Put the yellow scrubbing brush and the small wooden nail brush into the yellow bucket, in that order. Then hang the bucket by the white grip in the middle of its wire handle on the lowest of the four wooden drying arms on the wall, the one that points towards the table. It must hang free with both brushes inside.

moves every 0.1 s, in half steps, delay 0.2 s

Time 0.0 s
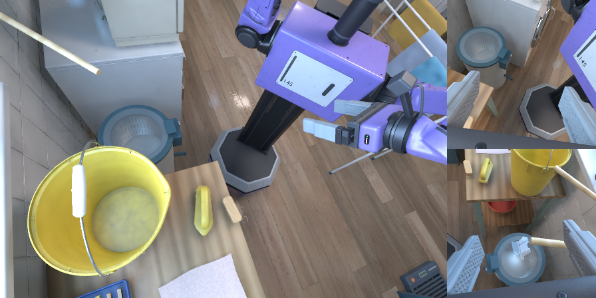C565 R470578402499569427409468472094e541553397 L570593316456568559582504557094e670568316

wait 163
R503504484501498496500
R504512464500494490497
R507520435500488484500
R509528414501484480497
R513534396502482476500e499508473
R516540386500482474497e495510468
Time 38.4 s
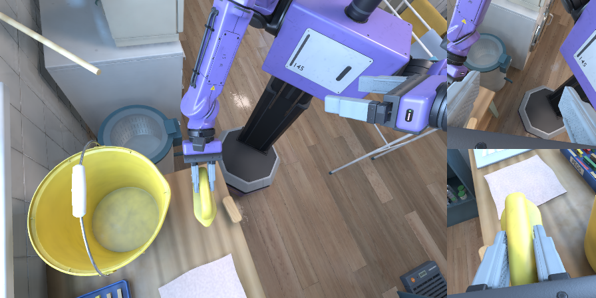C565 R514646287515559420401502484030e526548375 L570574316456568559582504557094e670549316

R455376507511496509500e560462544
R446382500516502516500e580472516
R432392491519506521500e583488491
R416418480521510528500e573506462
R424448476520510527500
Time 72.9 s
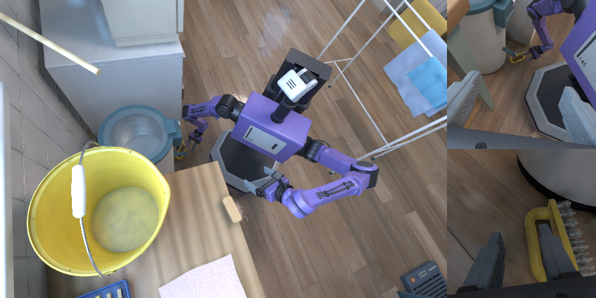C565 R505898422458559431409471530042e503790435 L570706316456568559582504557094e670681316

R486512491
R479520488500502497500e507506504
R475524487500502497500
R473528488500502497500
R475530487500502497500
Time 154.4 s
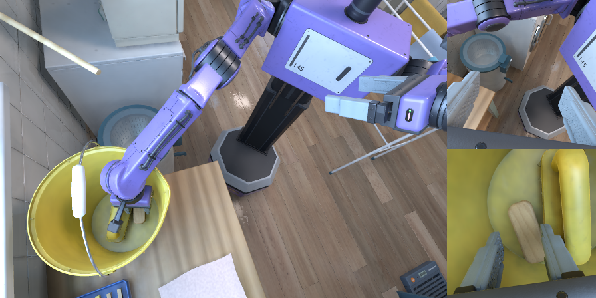C565 R469684278502599484400502501045e515603351 L570574316456568559582504557094e670550316

hold
hold
hold
hold
hold
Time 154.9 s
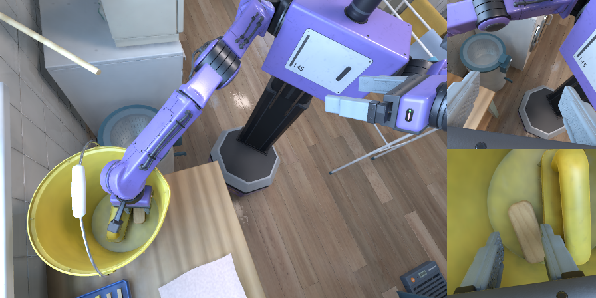C565 R469684278502599484400502501045e515603351 L570574316456568559582504557094e670550316

hold
hold
hold
hold
hold
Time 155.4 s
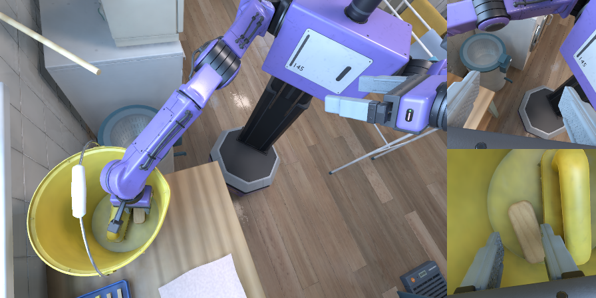C565 R469684278502599484400502501045e515603351 L570574316456568559582504557094e670550316

hold
hold
hold
hold
hold
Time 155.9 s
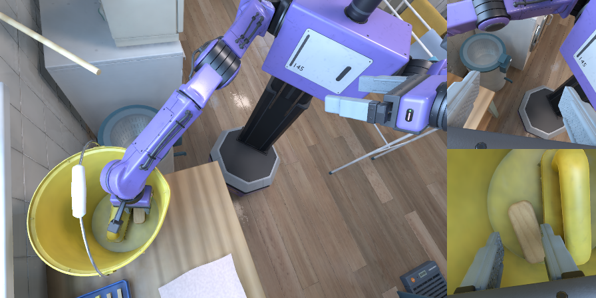C565 R469684278502599484400502501045e515603351 L570574316456568559582504557094e670550316

hold
hold
hold
hold
hold
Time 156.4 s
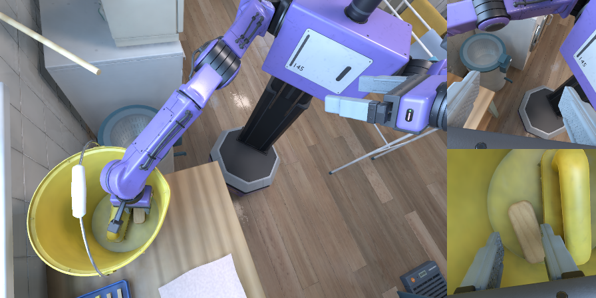C565 R469684278502599484400502501045e515603351 L570574316456568559582504557094e670550316

hold
hold
hold
hold
hold
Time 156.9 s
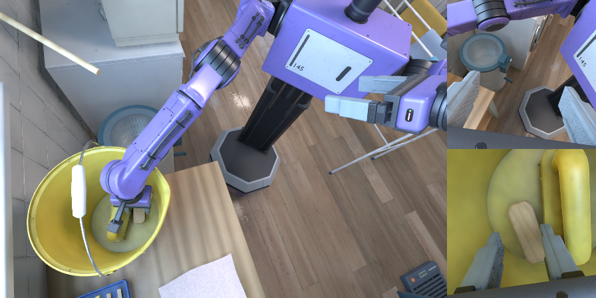C565 R469684278502599484400502501045e515603351 L570574316456568559582504557094e670550316

hold
hold
hold
hold
hold
